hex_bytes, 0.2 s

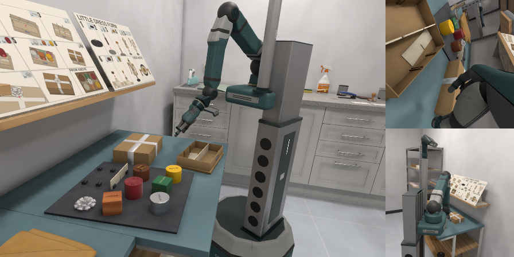R -37 352 1058, -45 87 19, -43 -2 -90, 37, tips 15 11 124, 15 82 126, 7 43 74. Base. Camera 439, 2 30 95, 100 -6 0

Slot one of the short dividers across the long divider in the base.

8008008008008008009C8800800800800800800800800800800800951
